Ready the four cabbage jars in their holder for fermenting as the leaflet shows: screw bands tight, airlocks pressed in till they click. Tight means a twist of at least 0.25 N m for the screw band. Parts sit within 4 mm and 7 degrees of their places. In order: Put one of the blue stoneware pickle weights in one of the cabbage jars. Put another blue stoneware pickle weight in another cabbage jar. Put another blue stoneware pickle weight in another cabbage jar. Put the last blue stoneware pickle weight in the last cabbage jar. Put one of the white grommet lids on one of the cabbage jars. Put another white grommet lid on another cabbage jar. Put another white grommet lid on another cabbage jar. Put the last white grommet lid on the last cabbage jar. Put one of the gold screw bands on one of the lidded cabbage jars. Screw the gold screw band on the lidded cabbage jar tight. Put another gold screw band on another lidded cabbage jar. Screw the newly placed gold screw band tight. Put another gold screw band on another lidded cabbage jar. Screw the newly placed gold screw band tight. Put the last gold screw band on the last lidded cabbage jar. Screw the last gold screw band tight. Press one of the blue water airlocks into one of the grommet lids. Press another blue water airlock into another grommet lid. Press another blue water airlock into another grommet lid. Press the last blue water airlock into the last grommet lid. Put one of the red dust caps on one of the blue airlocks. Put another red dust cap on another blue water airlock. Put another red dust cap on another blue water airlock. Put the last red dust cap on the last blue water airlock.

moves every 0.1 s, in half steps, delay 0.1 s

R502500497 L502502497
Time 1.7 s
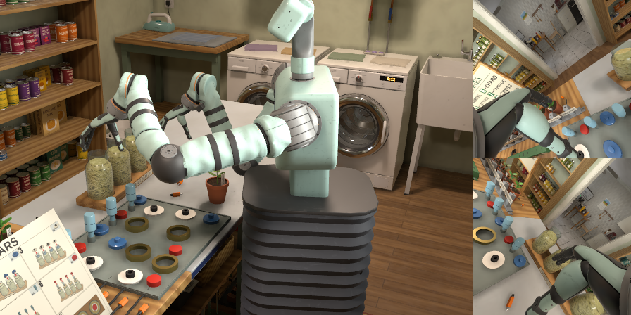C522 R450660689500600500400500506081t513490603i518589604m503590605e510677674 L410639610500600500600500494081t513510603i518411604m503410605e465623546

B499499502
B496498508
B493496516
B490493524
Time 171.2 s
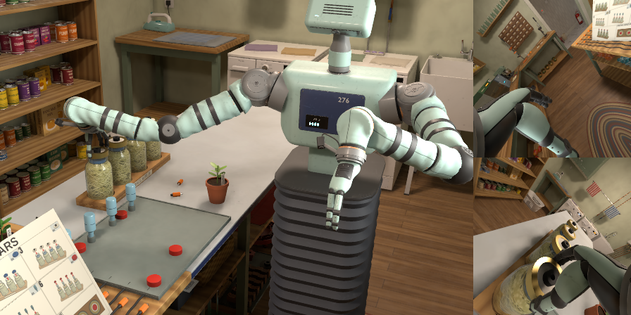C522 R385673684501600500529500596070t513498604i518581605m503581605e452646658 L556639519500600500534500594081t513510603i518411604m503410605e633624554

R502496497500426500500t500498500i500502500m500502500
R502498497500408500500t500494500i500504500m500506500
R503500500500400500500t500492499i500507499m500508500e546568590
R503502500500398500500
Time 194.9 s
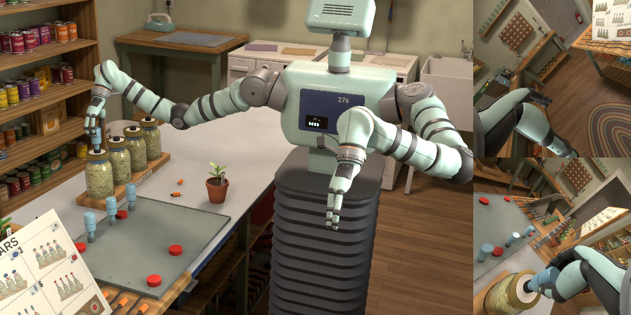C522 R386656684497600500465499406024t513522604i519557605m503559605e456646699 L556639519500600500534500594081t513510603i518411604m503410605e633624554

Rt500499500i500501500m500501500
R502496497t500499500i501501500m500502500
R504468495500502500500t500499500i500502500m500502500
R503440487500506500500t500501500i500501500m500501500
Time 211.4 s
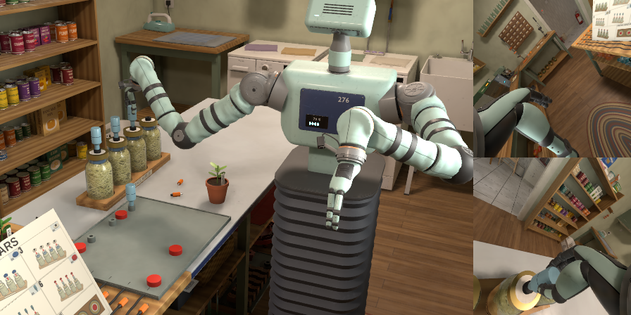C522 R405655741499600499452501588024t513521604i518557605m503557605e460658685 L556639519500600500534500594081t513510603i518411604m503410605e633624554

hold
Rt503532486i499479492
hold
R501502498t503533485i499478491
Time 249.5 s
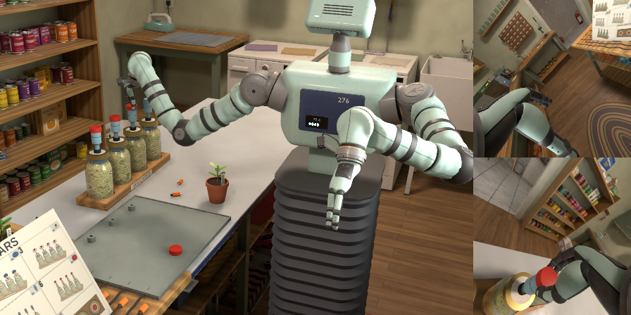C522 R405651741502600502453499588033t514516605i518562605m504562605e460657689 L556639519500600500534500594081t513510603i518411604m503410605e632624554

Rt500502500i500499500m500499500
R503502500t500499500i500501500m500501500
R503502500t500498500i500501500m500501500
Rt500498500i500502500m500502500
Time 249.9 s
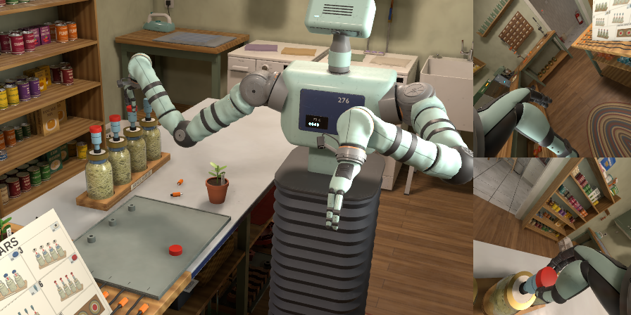C522 R405652741502600502453499588035t514515605i518563606m503563605e461658689 L556639519500600500534500594081t513510603i518411604m503410605e632624554

Rt500498500i500503500m500503500
Rt500494500i500506500m500506500
Rt500495500m500505500
R501500498
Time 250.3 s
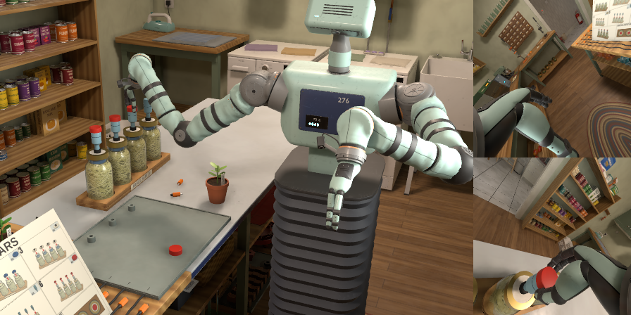C522 R405652741502600502453499588045t513511605i518568606m503568605e461658689 L556639519500600500534500594081t513510603i518411604m503410605e632624554

hold
Rt499500500
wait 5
R502500497
hold
hold
R506472487500496500500
R513446467500492500500t500498500i499502500m500501500
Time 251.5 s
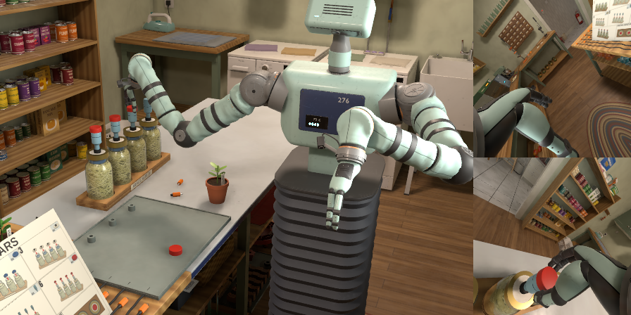C522 R405652740502600502452499588047t512510605i518569606m503569605e459657688 L556639519500600500534500594081t513510603i518411604m503410605e632624554

R526454431500484500500
R539476399500476497500e495510419
R545500382500472497500m500501500e512526407
R545518378498472499500e523530396
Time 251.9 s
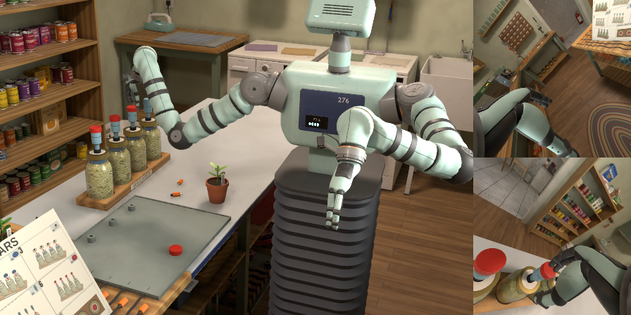C522 R412643724502600503440499580050t512508605i517571606m503570605e459659672 L556639519500600500534500594081t513510603i518411604m503410605e632624554

R544530379497472498500e534528389
R543538381497472498500e546526386
R545542382497472498500
R545546382497474498500
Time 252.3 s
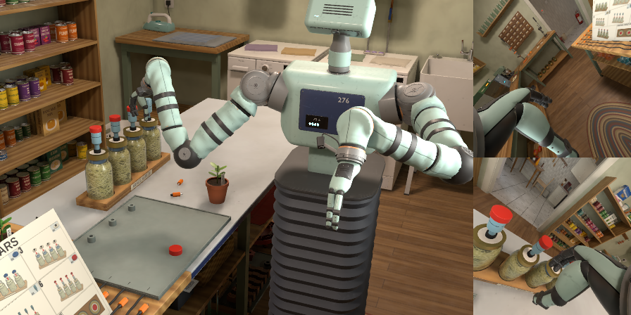C522 R421650698501600502425499566050t512508605i517571606m503571605e470666649 L556639519500600500534500594081t513510603i518411604m503410605e632624554

R543548384497474498500
R544550387497472498500
R542552388498472499500
R542556388497474500500e613538482
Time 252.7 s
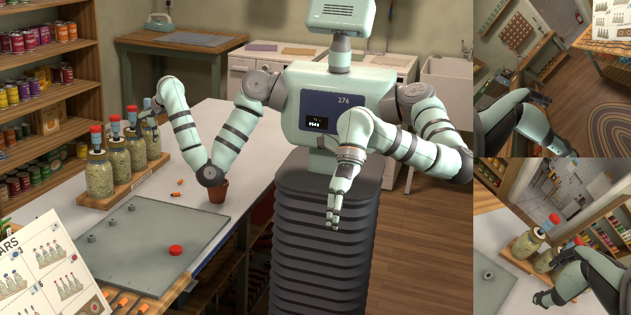C522 R431660673501600502413500549050t512508605i517571606m503571605e492675637 L556639519500600500534500594081t513510603i518411604m503410605e632624554

R542556388496474499500e610538513
R542556388496472499500e595538544
R541560390497472498500e576536568
R541564390497474498500e555532579
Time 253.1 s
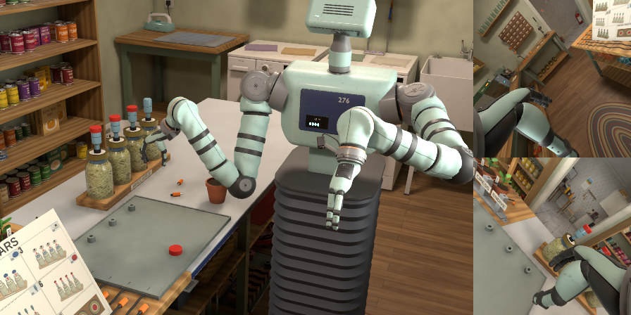C522 R440672649500600502405500531050t512508605i517571606m503571605e513683646 L556639519500600500534500594081t513510603i518411604m503410605e632624554

R541564390496474499500e531524580
R544564389496472499500e506518579
R544566389496472499500e488510567
R543568394497474498500e485504542
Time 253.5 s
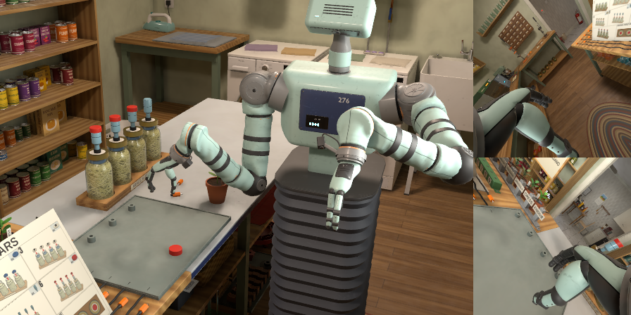C522 R450687622499600502400499510050t512508605i517571606m503571605e514687663 L556639519500600500534500594081t513510603i518411604m503410605e632624554

R542570395495476496500e472500529
R540570401496476499500e446496529
R530564427496480499500e438494530
R519554454497488498500e443490524
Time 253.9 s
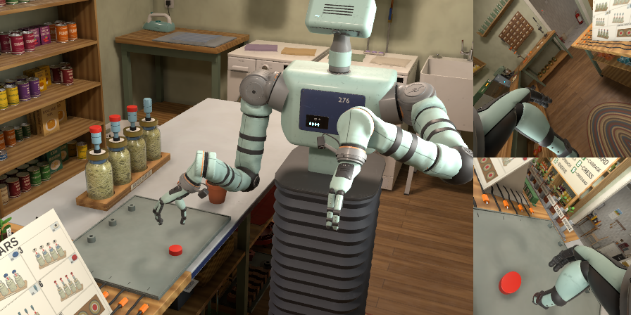C522 R457699604499600501400499495050t512508605i517571606m503571605e505687668 L557639519500600500534500594081t513510603i518411604m503410605e632624554

R510532477497494498500e465492516
hold
R504504498
hold
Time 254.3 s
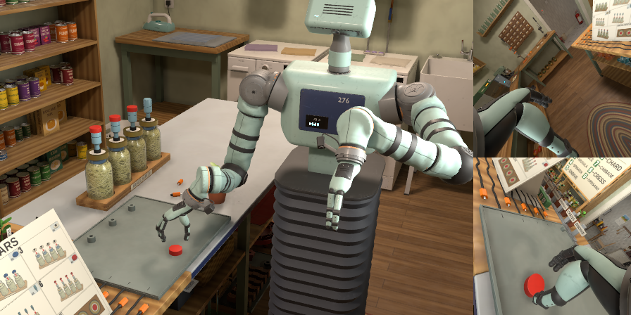C522 R459704600500600500400500491050t512508605i517571606m503571605e500686670 L556639519500600500534500594081t513510603i518411604m503410605e632624554

hold
hold
R502504501
hold
R500502500
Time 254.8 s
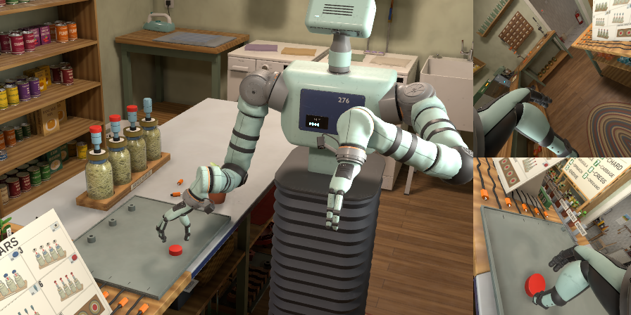C522 R459705600500600499400500491050t512508605i517571606m503571605e500686670 L556639519500600500534500594081t513510603i518411604m503410605e632624554

hold
hold
R502522501
R502540501502500501500t500501500i500498500m500497500
R502542501t500507500i500493500m500492500
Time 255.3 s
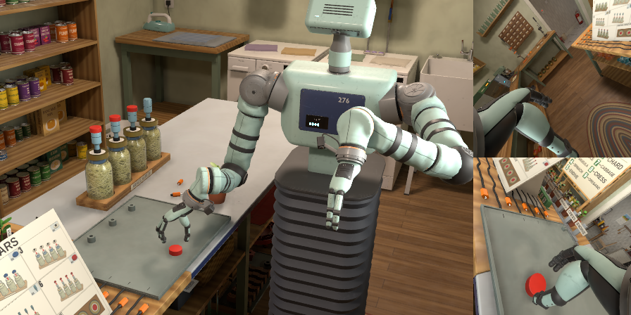C522 R459708600500600500400500491050t512508605i517571606m503571605e500686672 L556639519500600500534500594081t513510603i518411604m503410605e632624554

R501534498t500510500i500489500m500489500
R501522498t500510500i500493500m500495500
R503512500t500504500i500494500m500496500
Rt500501499i500498499m500499499
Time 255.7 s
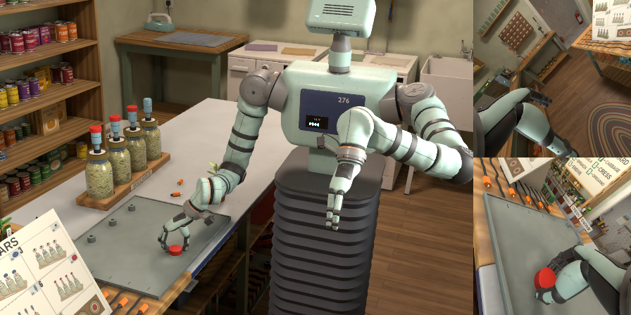C522 R459714600500600500400500491035t513515605i517562606m503562605e499685673 L556639519500600500534500594081t513510603i518411604m503410605e632624554

Rt500505499i500495499m500497500
Rt501507499i500495499
R500502500t501508499m500497500
R500496500i500495499m500497499e493498499
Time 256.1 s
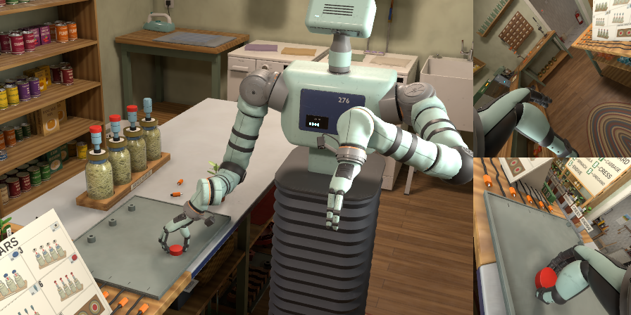C522 R459714600500600500400500491033t513515605i517561605m503561605e499685673 L556639519500600500534500594081t513510603i518411604m503410605e632624554

R497464500t500508499i500494499m500496499e499500489
R491428505500502500500e508502473
R474400513500504500500e509502459
R453388524500506500500t500510498i500494499e501496444
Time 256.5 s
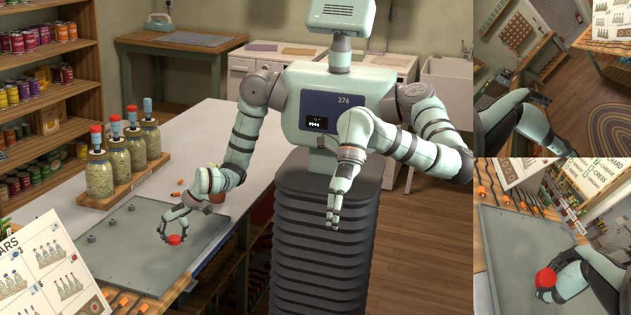C522 R456700601500600500400500492033t513515605i518560605m503561605e500686669 L556639519500600500534500594081t513510603i518411604m503410605e632624554

R434392535503510500500t501512498i500493499e487490439
R420402544503512500500m500496499
R411414552502514501500
R407422559502516501500
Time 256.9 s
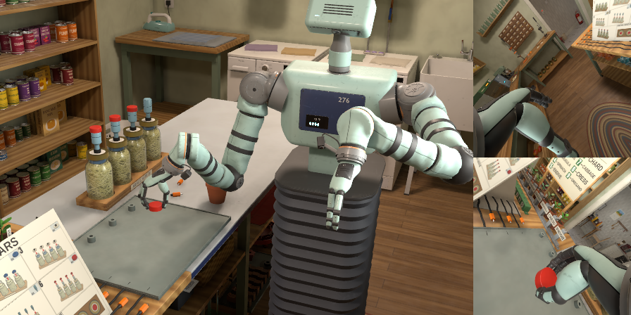C522 R439678610501600500400501500032t513516605i518560605m503561605e495682656 L556639519500600500534500594081t513510603i518411604m503410605e632624554

R405428565502516501500e436468468
R404434570500518503500e426462485
R404438577502518504500e424460496
R406442584503520502500e424456509
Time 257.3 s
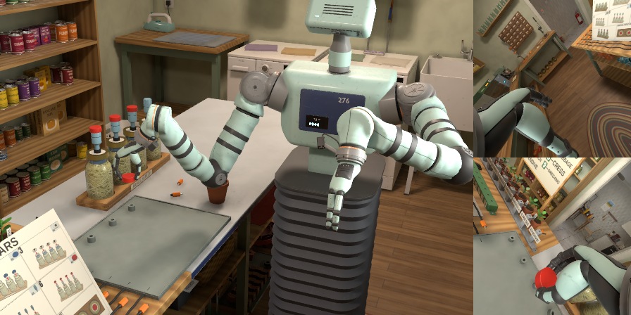C522 R418663625501600500401501513032t513516605i518560605m503561605e480674650 L556639519500600500534500594081t513510603i518411604m503410605e632624554

R411446590502520501500e426452523
R416448594500522503500e430452537
R422452602500522503500e436454549
R429456609500522503500e441454558
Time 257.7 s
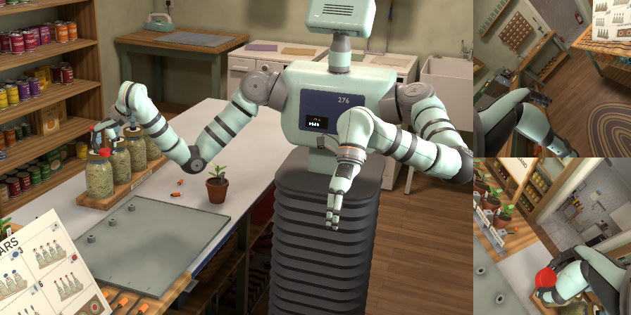C522 R399652646501600500404501528032t513516605i518560605m503561605e465664657 L556639519500600500534500594081t513510603i518411604m503410605e632624554

R440460615500524503500e449456564
R450462621502526501500e458456569
R462466628502526501500
R473470631500524503500
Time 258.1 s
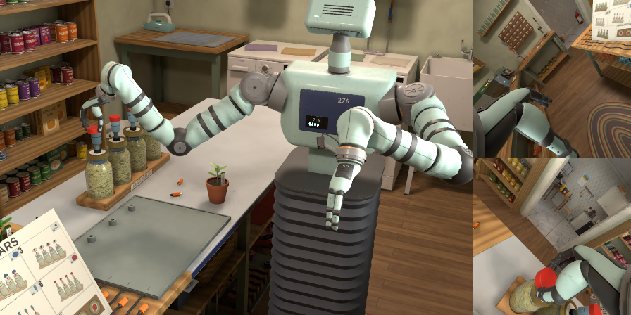C522 R387644672501600500411501545032t513516605i518560605m503561605e455654670 L556639519500600500534500594081t513510603i518411604m503410605e632624554

R486474634500524503500
R499476634502524501500e493474576
R512482634503524502500e502480578
R521486634503524502500e510486571
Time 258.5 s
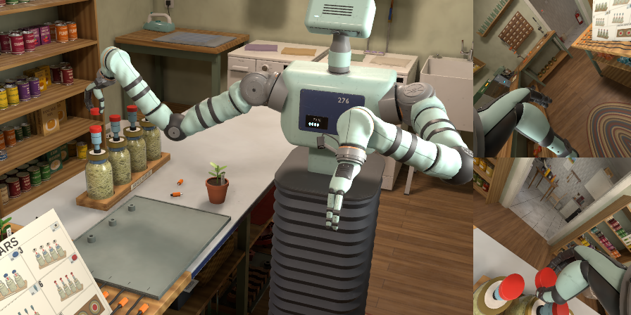C522 R385638705500600499421501562032t513516605i518560605m503561605e454649686 L556639519500600500534500594081t513510603i518411604m503410605e633624554

R533490633502524501500e515490568
R543494633502524501500e519494566
R551498629503522500500e525496565
R557500624503520500500e529498566
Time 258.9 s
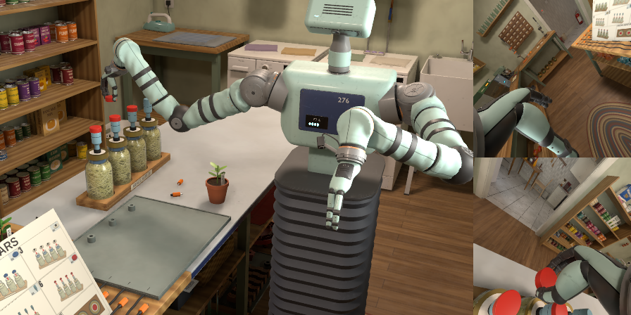C522 R393637730500600499431501573032t513516605i518560605m503561605e457647700 L556639519500600500534500594081t513510603i518411604m503410605e633624554

R563506621503520500500e536502564
R568512620503520500500e542506563
R572518615503518500500e549508564
R572528605501516498500e554512558
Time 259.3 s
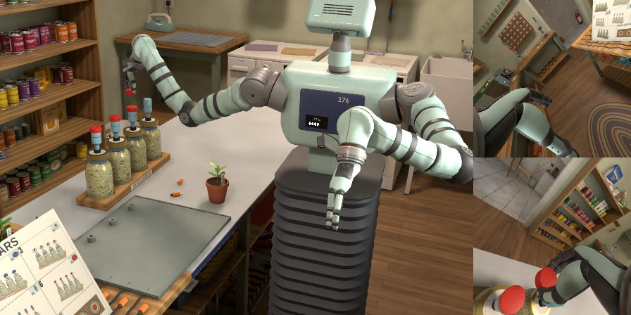C522 R407640757500600500442500581032t513516605i518560605m503561605e466648714 L556639519500600500534500594081t513510603i518411604m503410605e633624554

R556538577500514500500e551518542
R537544547
R518530522503504500500t500510499i499494499m501496499
Rt500508499i499495499
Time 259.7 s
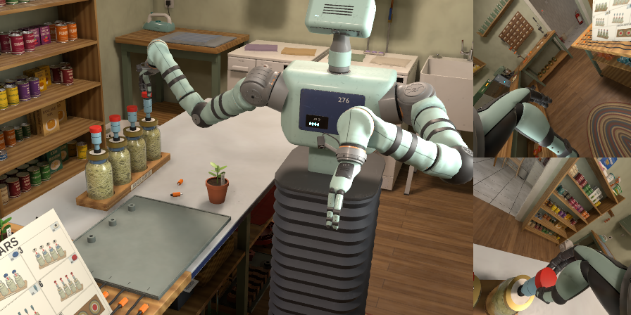C522 R415647769500600500447500585032t513516605i518560605m503561605e475652720 L557639520500600500534500594081t513510603i518411604m503410605e632624554

hold
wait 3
R501500496
hold
hold
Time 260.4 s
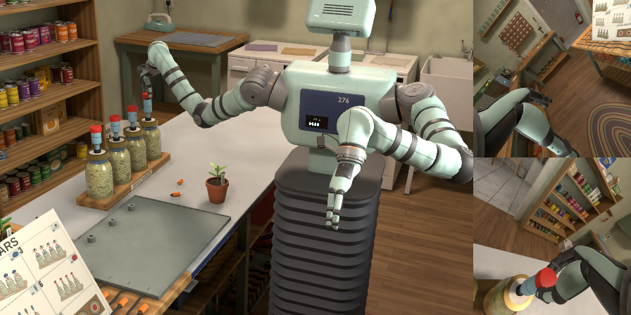C522 R415647769500600500448500585033t513515605i517560605m504561605e475652720 L556639519500600500534500594081t513510603i518411604m503410605e632624554

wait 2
R501502498
R501506498
R501510498
R501510498
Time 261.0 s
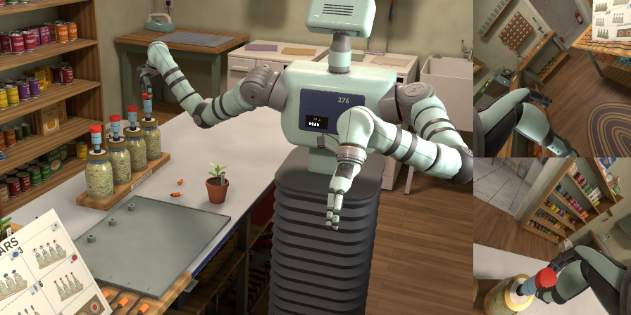C522 R415648769500600500448500585033t513515605i517560605m504561605e475653720 L556639519500600500534500594081t513510603i518411604m503410605e632624554

R501510498
R501510498
R501512498
R501512498t500505499i500497499m500498499
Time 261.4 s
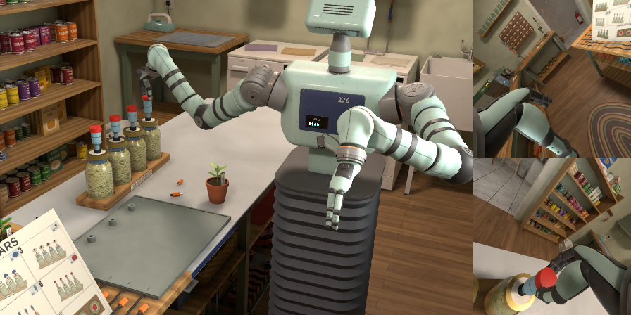C522 R415651769500600500448500585033t513515605i517560605m504561605e476654720 L556639519500600500534500594081t513510603i518411604m503410605e632624554

Rt500501500i500499500m500499500
R502502497t500499500i500501500m500501500
Rt500499500i500502500m500502500
Rt500498500i500502500m500503500
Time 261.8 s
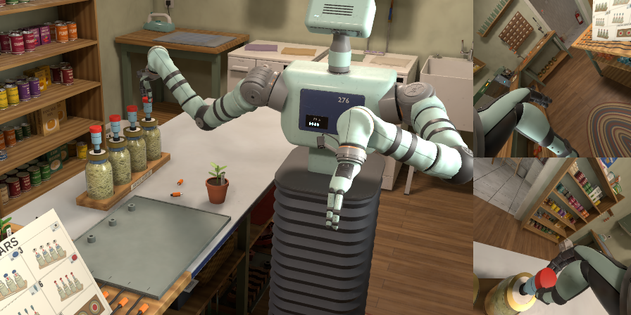C522 R415652769500600500448500585035t513514605i518561606m504561605e477654720 L556639519500600500534500594081t513510603i518411604m503410605e632624554

Rt500498500i500503500m500503500
Rt500494500i500507500m500507500
Rt500496500
Rt500498500m500504500
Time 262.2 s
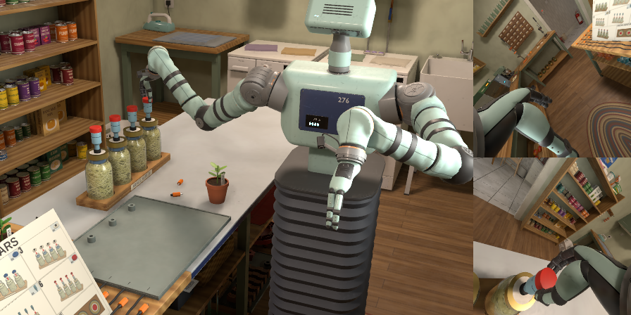C522 R415652769500600500448500585043t512510605i518566606m504567605e477654720 L556639519500600500534500594081t513510603i518411604m503410605e632624554

hold
hold
hold
R509468505
R520436516t500498500i500502500m500503500
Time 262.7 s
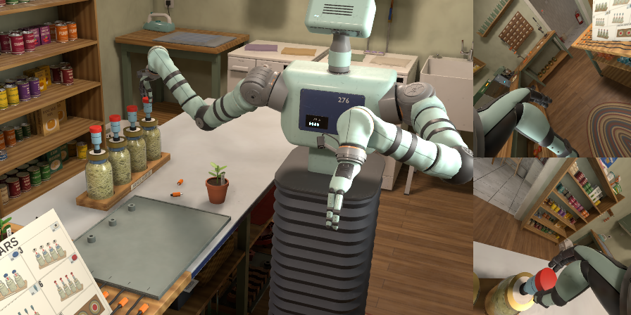C522 R416649770500600500448500585047t512509605i518569605m504569605e476653720 L556639519500600500534500594081t513510603i518411604m503410605e632624554

R554440545t500492500i500508500m500508500
R585458573t500489500i500511500m500511500e531476545
R603472586e550482552
R606480589e556482552
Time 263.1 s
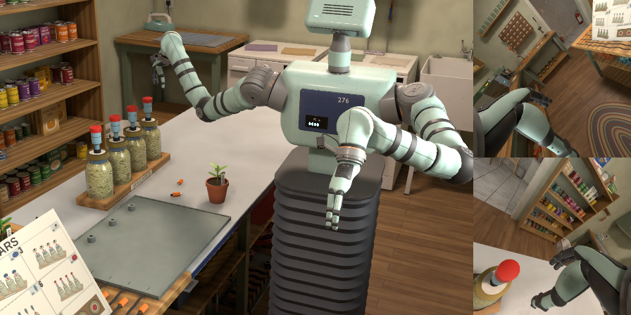C522 R431639784500600500447500585066t512500605i518579606m504579605e480647729 L556639519500600500534500594081t513510603i518411604m503410605e633624554

R605490590e563480552
R598496585e585478557
R580506566e581486543
R560516547
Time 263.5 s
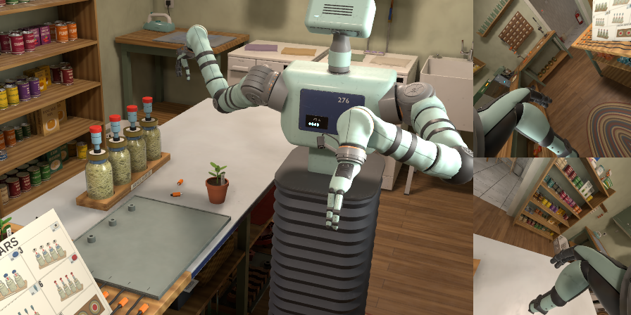C522 R452638803500600500447500585069t512498605i518580605m504580605e496643740 L557639520500600500534500594081t513510603i518411604m503410605e632624554

R531512525
R509504505
hold
hold
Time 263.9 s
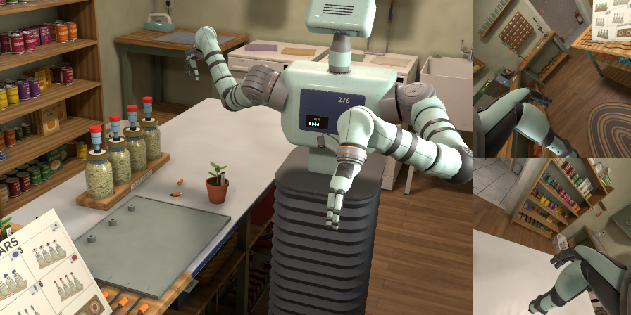C522 R455639806500600500448500585069t512498605i518580605m504580605e499643741 L556639519500600500534500594081t513510603i518411604m503410605e632624554

hold
hold
hold
hold
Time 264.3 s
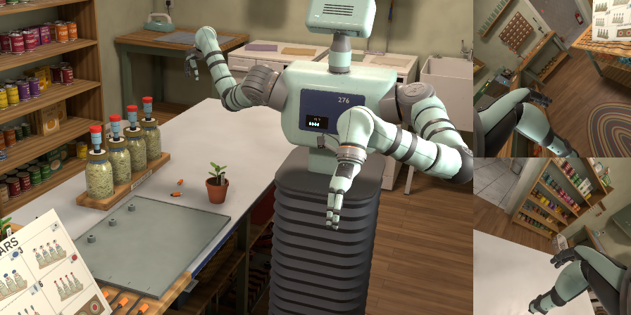C522 R456639806500600500448500585069t512498605i518580605m504580605e499643741 L556639520500600500534500594081t513510603i518411604m503410605e632624554

hold
hold
hold
hold
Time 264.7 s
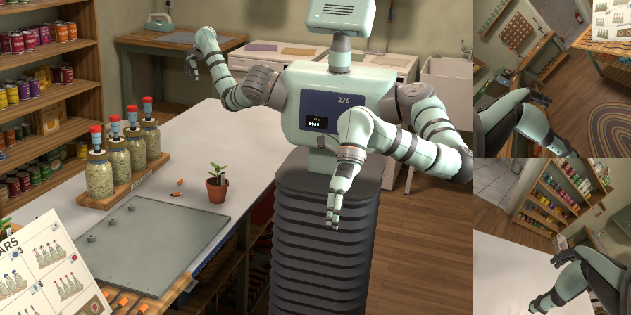C522 R456639806500600500448500585069t512498605i518580605m504580605e499643741 L556639520500600500534500594081t513510603i518411604m503410605e632624554

done
